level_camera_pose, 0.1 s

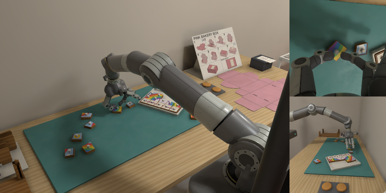R -146 763 1197, 3 98 21, 82 -14 56, 14, tips 0 -21 158, 30 124 157, 0 17 161, -30 124 157. Base. Camera 806, 0 51 86, 100 0 0
R464691549503598521582486556014t500500500i500500500m500500500r500500500 B500500500

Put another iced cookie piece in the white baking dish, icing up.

R464693549503598521582486556006t500504499m500494499
